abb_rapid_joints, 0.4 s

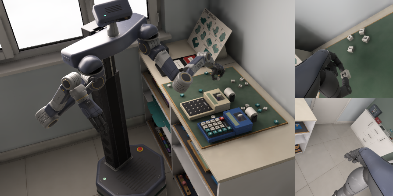R joints 104 69 -37 130 94 -108 15, 276 -365 320, 1 0 -100, 100 1 1, 96, tips 15 -12 123, 21 106 124, 4 106 125, -13 107 122, -28 104 102. L joints -3 63 99 100 -45 -53 -29, 324 576 64, 0 0 -100, -22 -97 -1, 7, tips 18 -30 107, 18 -62 108, 6 -44 68, -10 -40 60, -21 -40 54. Torso joints 592. Base. Camera 1314 -1035 1406, -56 55 -62, 73 68 -7
T_ROB_R: MoveAbsJ [104.1,68.6,-36.5,129.5,94.2,-108.5,14.7], vmax, fine, tool0;
T_ROB_R: g_MoveTo 96.0;
T_ROB_R: Set_thumb [14.9,-12.0,123.1];
T_ROB_R: Set_index [21.1,105.7,124.2];
T_ROB_R: Set_middle [3.9,106.3,125.3];
T_ROB_R: Set_ring [-12.5,106.7,121.6];
T_ROB_R: Set_little [-28.1,104.4,102.2];
T_ROB_L: MoveAbsJ [-3.2,63.4,99.0,99.7,-45.2,-52.6,-28.6], vmax, fine, tool0;
T_ROB_L: g_MoveTo 7.4;
T_ROB_L: Set_thumb [18.0,-30.3,106.9];
T_ROB_L: Set_index [18.2,-61.8,107.9];
T_ROB_L: Set_middle [6.4,-43.6,67.9];
T_ROB_L: Set_ring [-9.5,-40.2,60.2];
T_ROB_L: Set_little [-21.1,-39.9,54.4];
Set_torso [591.7];
Set_base [0.0,0.0,0.0];

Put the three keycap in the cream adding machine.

T_ROB_R: MoveAbsJ [104.1,68.7,-36.5,129.5,94.2,-108.5,14.7], vmax, fine, tool0;
T_ROB_L: MoveAbsJ [-15.8,57.7,99.8,116.5,-25.1,-77.0,-60.5], vmax, fine, tool0;
T_ROB_L: g_MoveTo 0.0;
T_ROB_L: Set_thumb [17.9,-39.1,102.5];
T_ROB_L: Set_index [19.9,-51.8,102.9];
T_ROB_L: Set_middle [6.4,-43.6,64.3];
T_ROB_L: Set_ring [-9.5,-41.2,56.6];
T_ROB_L: Set_little [-21.2,-40.9,52.0];
Set_base [0.0,-0.1,0.0];
